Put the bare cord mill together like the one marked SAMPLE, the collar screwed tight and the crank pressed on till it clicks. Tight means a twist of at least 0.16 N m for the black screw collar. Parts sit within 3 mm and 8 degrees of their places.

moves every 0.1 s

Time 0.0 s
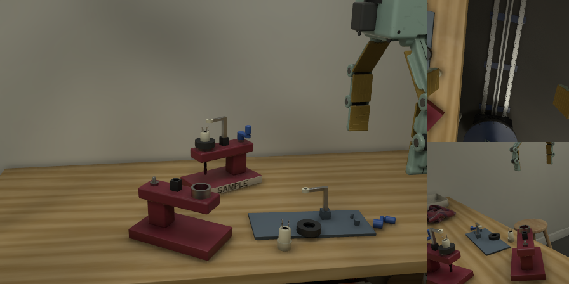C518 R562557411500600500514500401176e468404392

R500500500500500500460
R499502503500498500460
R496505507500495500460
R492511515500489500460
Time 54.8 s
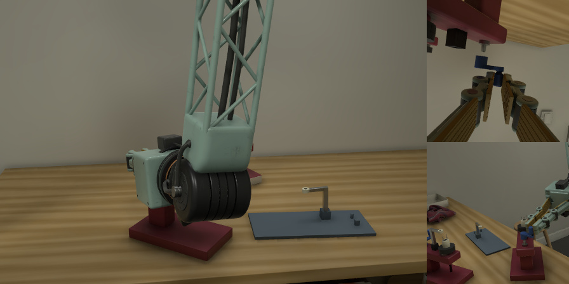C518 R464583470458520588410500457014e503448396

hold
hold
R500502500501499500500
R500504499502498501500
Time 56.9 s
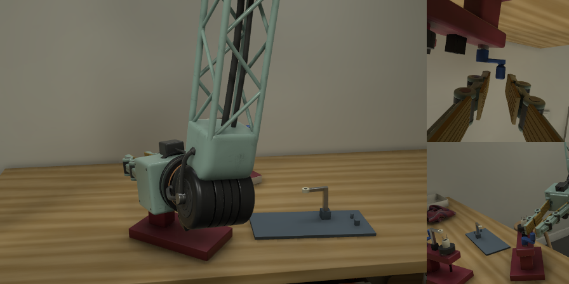C518 R464584470456520588411501455028e504451396

R501472502496498489500
R501476503494495482500
R502485504492493476500
R502491505490491473500
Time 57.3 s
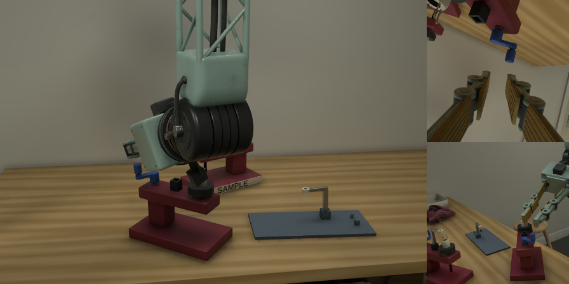C518 R465576471458536583416518450028e489428398

R502493504489490473500
R503495504489488473500
R503496504488487474500
R503496504487486474500
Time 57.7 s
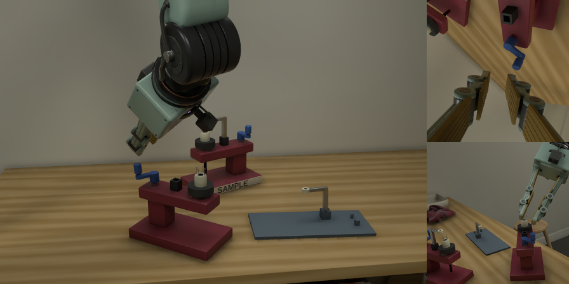C518 R466574473465565568440541431028e468407404

R502497504486485475500
R502498504486483477500
R502498504485482478500
R503498504485481479500
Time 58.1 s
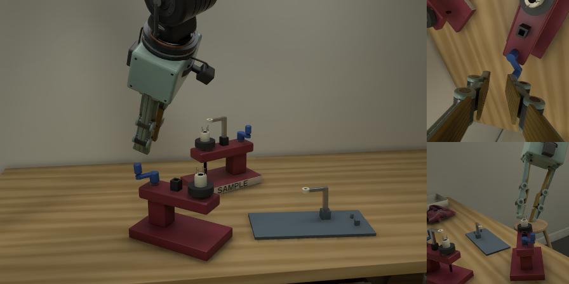C518 R467573474476585547474541412028e448393412

R503498505484481480504
R503500504486483484500
R502500503489487488500
R502501502490489491500
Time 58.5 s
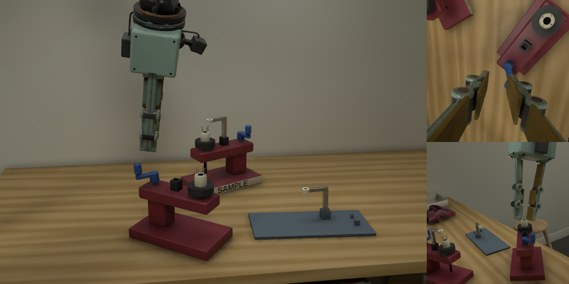C518 R468572475486595527503528404032e434388420

R501501502491490492500
R500502502491490493500
R501503501491490493500
R501503502491489493500
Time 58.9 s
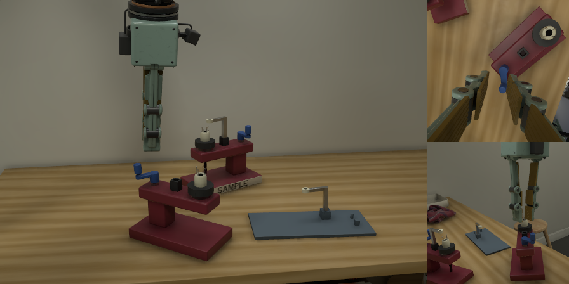C518 R469573476493599514520515403032e429387426

R501504502490489494500
R501510502491490494500
R502517502491491495500
R501518500494494497500
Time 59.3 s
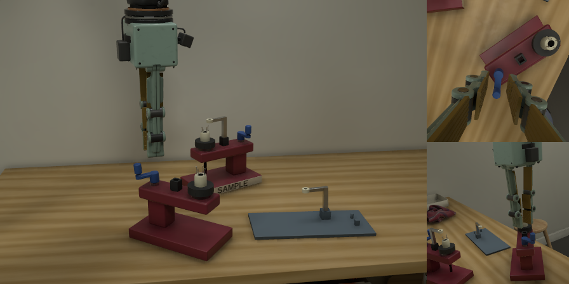C518 R469578477499600501534501406032e427390434

R500514500
R499507498
hold
R500500500
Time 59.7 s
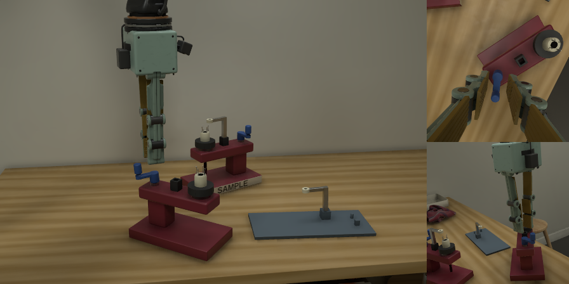C518 R469580477500600500535500406032e429393437

hold
R500501500
R500505500500499500500
R500512500
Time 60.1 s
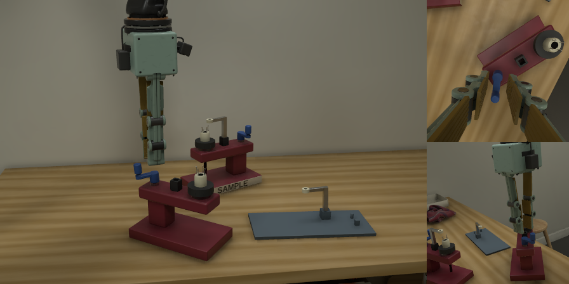C518 R469581477500600500536500407032e429393437

R500519500500498500500
R500522500
R500519500
R500513500
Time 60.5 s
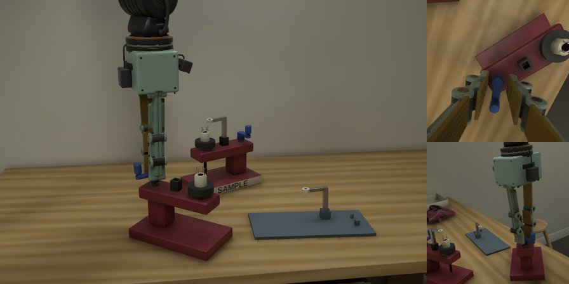C518 R469590477499600500537500407032e434398442

R500506500
R500502500
hold
R500499500500500499468
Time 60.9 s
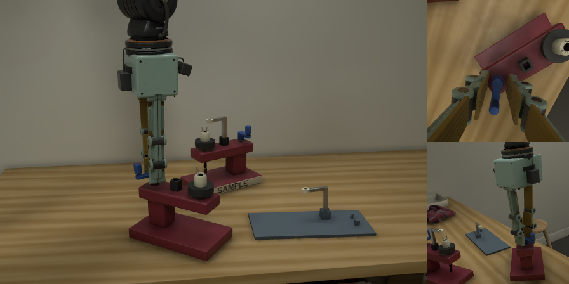C518 R469591477500600500537500407032e435399443

R500500500
R500500500500500500500
hold
hold
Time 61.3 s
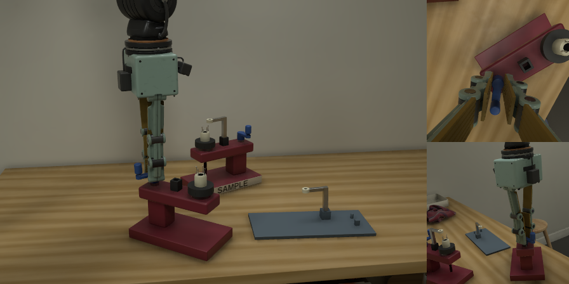C518 R469591477500600500537500407019e435399443

hold
R500500500500505500500
R500500500500511500500
R500500500500520500500
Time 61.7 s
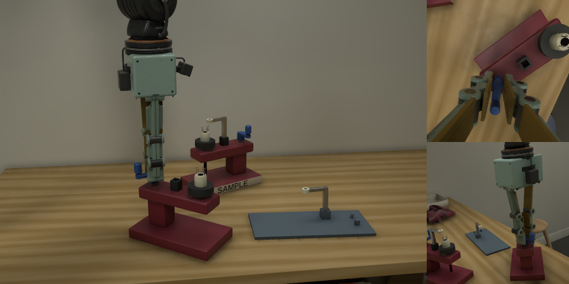C518 R469591477500600500527500404019e435399443

R500500500500529500500
R500500500500536500500
R500500500500538500500
R500500500500538500500
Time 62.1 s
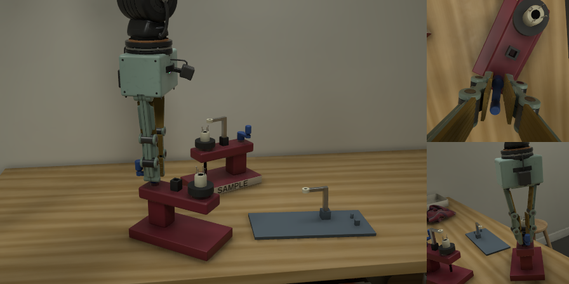C518 R469591477500600500475500403019e435399443

R500500500500539500500
R500500500500539500500
R500500500500539500500
R500500500500539500500
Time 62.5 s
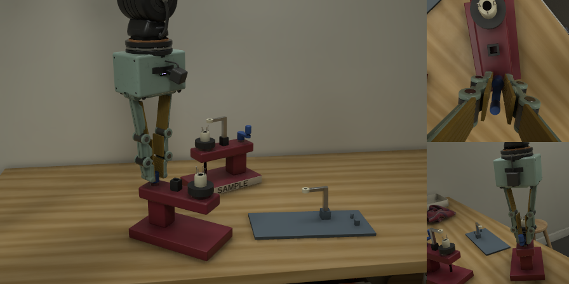C518 R469591477500600500431500428019e435399443

R500500500500539500500
R500500500500539500500
R500500500500539499500
R500500500500539499500
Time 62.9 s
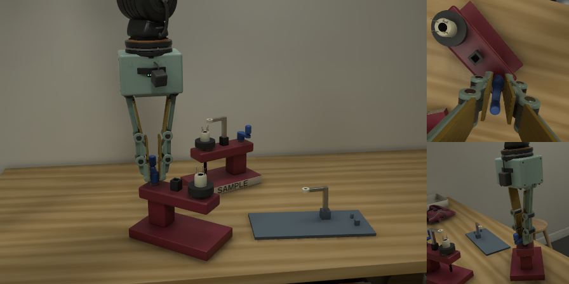C518 R469591477500600500401500485019e435399443

R500500500500538500500
R500500500500536500500
R500500500500533500500
R500500500500527500500
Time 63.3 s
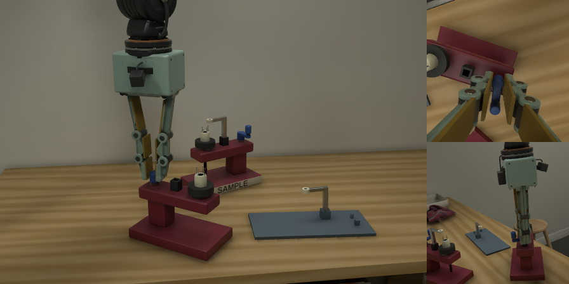C518 R469591477500600500405500530019e434399443

R500500500500519500500
R500501500500511500500
R500501500500505500500
R500503500
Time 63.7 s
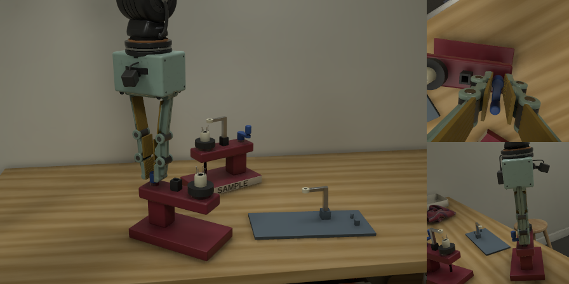C518 R469591477500600500413500549019e435399443

R500506500
R500508500500500500500
R500509500
R500509500
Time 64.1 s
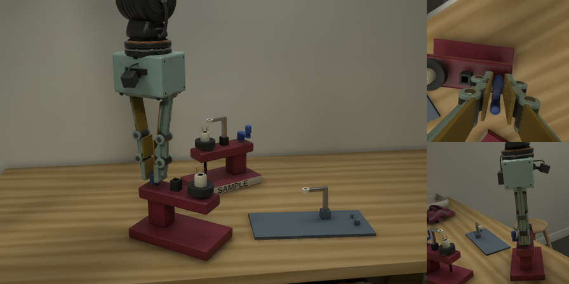C518 R469591477500600500413500549019e435399443

hold
hold
R500507500
R500505500
R500504500
R500502500
R500501500
R500500500
hold
R500499500
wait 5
R500498500
hold
hold
R500499500
R500500500
R500501500
R500502500500500500511
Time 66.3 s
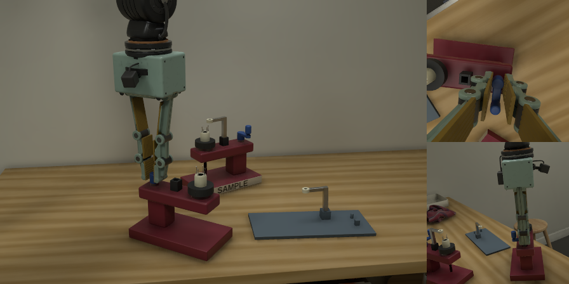C518 R469592477500600500413500549019e435399443

hold
hold
hold
hold
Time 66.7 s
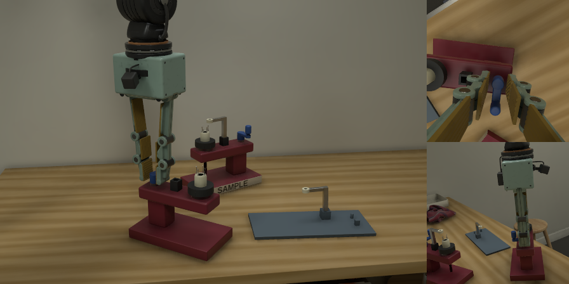C518 R469592477500600500413500549030e435400443

hold
R500493500
R500485500
R500471500
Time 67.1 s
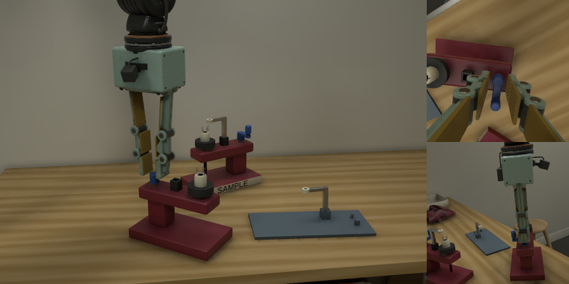C518 R469588477500600500413500549030e433397442

R501462500500499500500
R506459500500496500500
R513466501500491500503
R530482504499481500500
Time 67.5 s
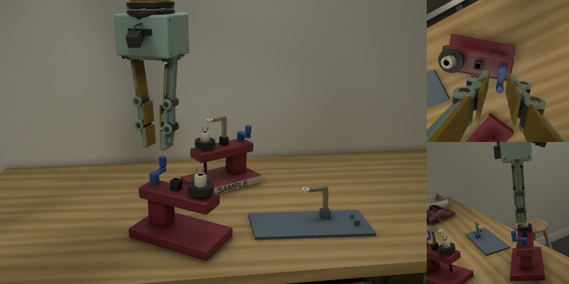C518 R473572477501600501408501540030e426389433

R545496506499470500500
R554507507499465500500
R556510506499463499500
R556511506499463498500
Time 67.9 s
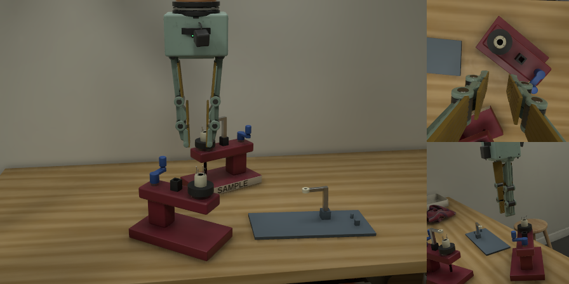C518 R495574480500600500400500490033e437395434

R557514507500462497500
R558515507500462496500
R558515507500462496500
R559516507499462496500
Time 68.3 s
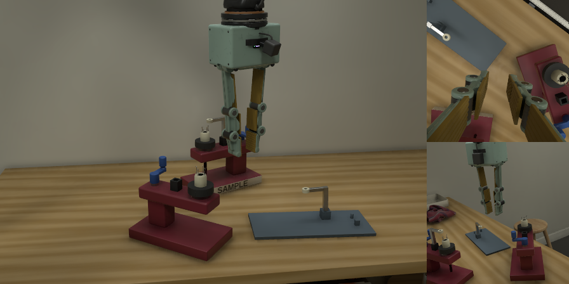C518 R519580484502600500421501439033e451406436

R560517507499461496500
R560518507499461496500
R559519507499461496500
R555520506499464496500
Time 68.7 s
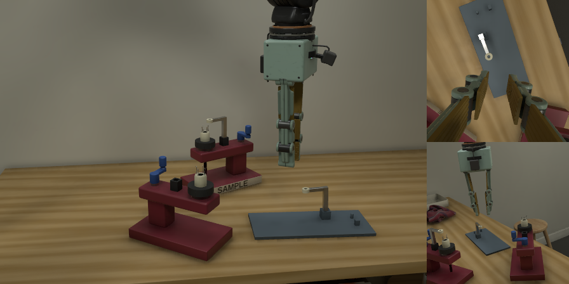C518 R540586486503600499460501408033e466421439

R549520505500468496500
R540519504500473496500
R532517504500480496500
R522515503500486497500
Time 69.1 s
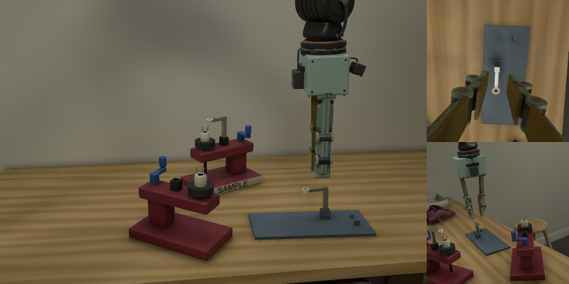C518 R559593489505600500501500400033e476433441

R513513501500492497500
R506510501500496497500
hold
hold
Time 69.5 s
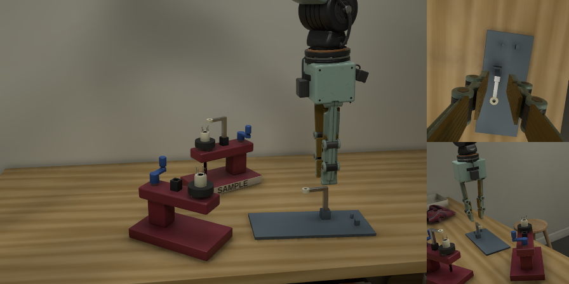C518 R561597489507600500507499400033e478437442

hold
R500506500
R500513500
R500521500
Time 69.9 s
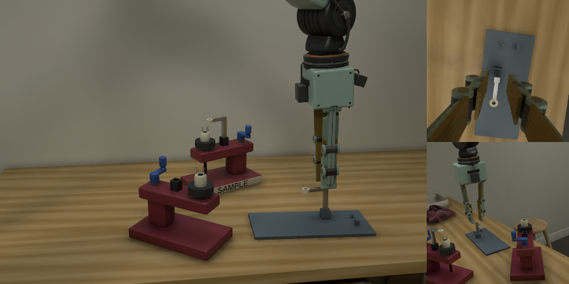C518 R561599489507600500506499400033e479438442

R501523500
R501520500
R500514500
hold
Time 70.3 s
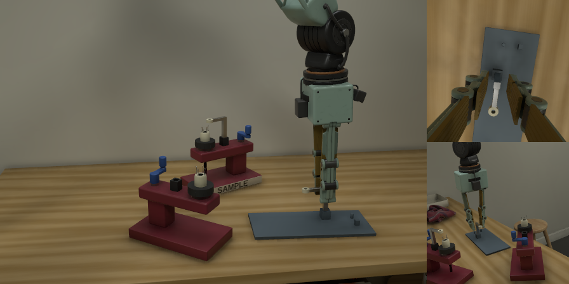C518 R561608489507600500506499400033e481443444

hold
R500500500
R500500500501500500467
hold
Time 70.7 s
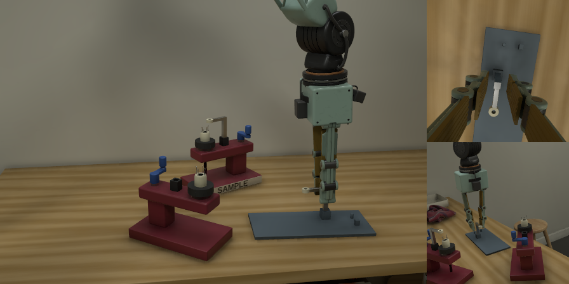C518 R561608489507600501506500400033e481443443

hold
hold
hold
hold
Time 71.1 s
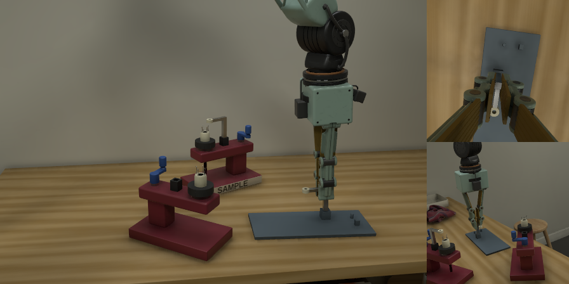C518 R561608489507600501506500400009e481443443

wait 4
R500501500
hold
hold
R500495500
R500487500
R500473500
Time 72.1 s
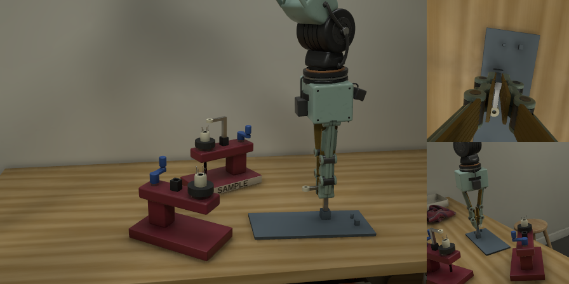C518 R561605489507600501506500400008e481441443

R498464500499498500500
R489464498499491501500
R479469496498481501500
R469476493497471501500
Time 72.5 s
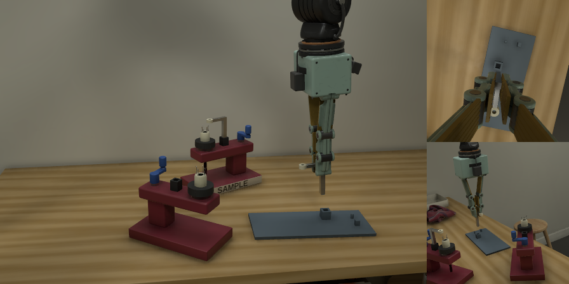C518 R557591488508600501520500402008e474430440

R461480491497464502500
R457484490496462503500
R457485490497461503500
R457486491496461503500
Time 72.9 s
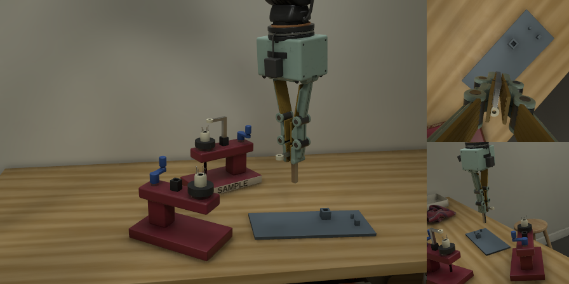C518 R540584484507600501568496427008e463417437

R457487490497460503500
R457488490497460504500
R457489490497461504500
R457489491497461503500
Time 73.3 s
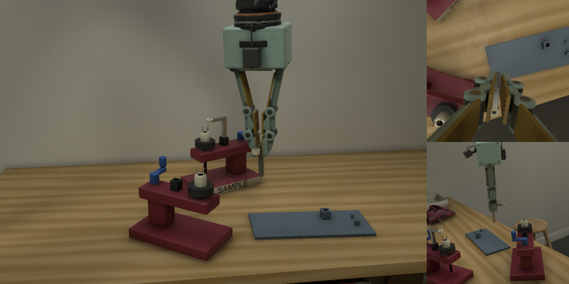C518 R522578480505600501597495477008e453406434

R457490491497461503500
R457490491498461503500
R457491491498460503500
R457492490498460503500
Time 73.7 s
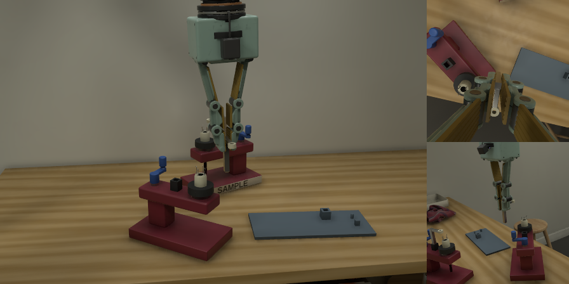C518 R506575476504600501596496527008e442397431

R457493490498461503500
R461495491498464503500
R465498493499468503500
R472502494499474503500
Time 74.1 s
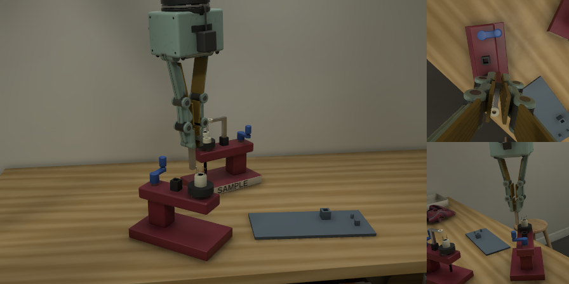C518 R487572472503600501564498577008e433391429

R479506495499481503500
R488508497499489502500
R495509499500495502500
R499505500
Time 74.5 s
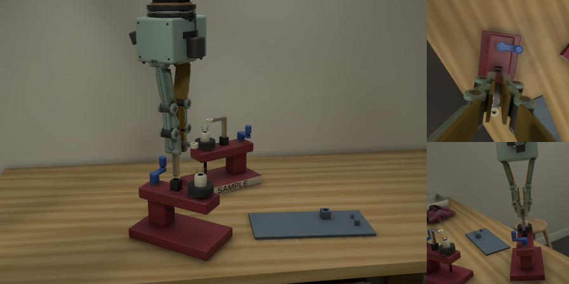C518 R481575471500600500548500588008e432391430

hold
hold
R500500500
R500501500
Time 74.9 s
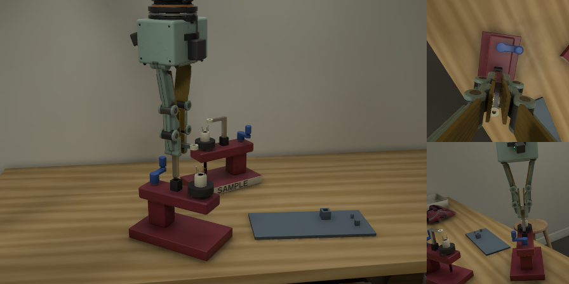C518 R481575471499600500548500588008e433391430

R500503500
R500505500
R500506500
R500507500
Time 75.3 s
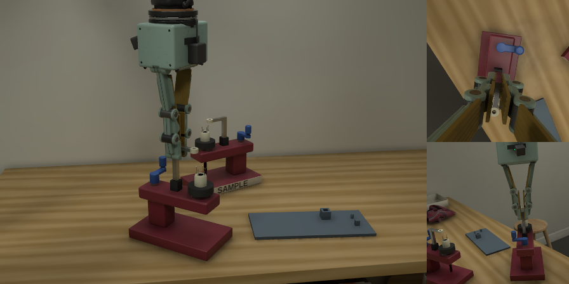C518 R481577471499600500548500588008e434392430

R500509500
R499512500
R500511500
R500508500
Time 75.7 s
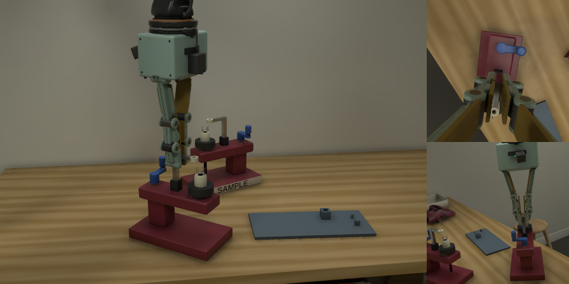C518 R481581471499600500548500588008e436395433

R500504500
hold
hold
R500502500500500500515
hold
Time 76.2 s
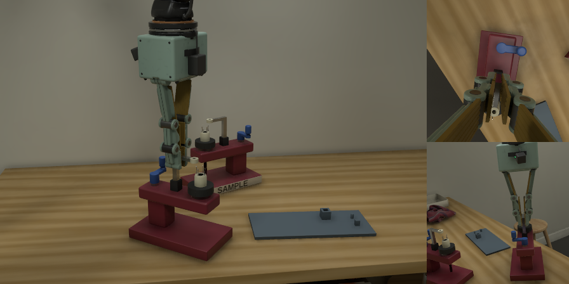C518 R481582471500600500548500588009e437395433

hold
hold
hold
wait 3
R500494500
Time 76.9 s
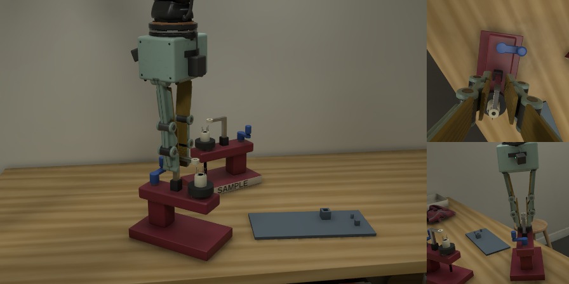C518 R481583471500600500548500588024e437395433

R500488500
R499476499
R500467500500500500536
R500459500
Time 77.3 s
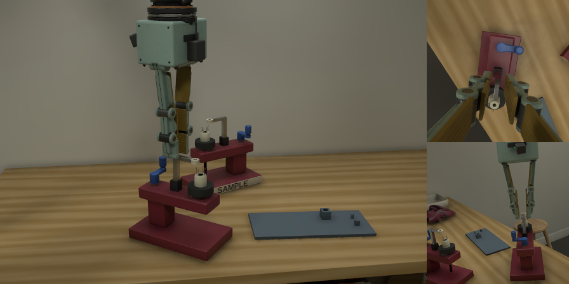C518 R481573470500600501548500588024e432390429

R500459500
R500464500
R500471500
R501481501
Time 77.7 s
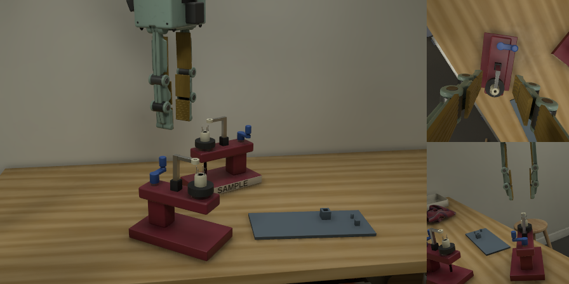C518 R481558470500600501548499588060e423383421

R500489501
R501495501
hold
hold
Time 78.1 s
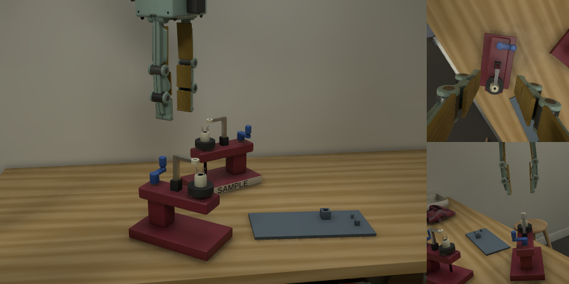C518 R481555471500600500548500588060e421382420

hold
hold
hold
hold
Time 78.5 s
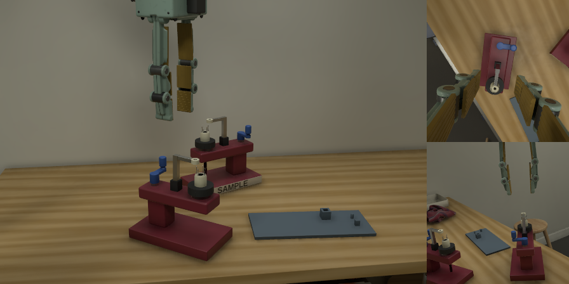C518 R481555471500600500548500588060e422382420

hold
hold
hold
hold
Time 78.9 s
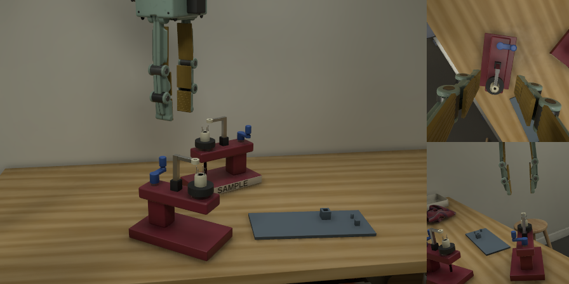C518 R481555471500600500548500588060e422382420

done
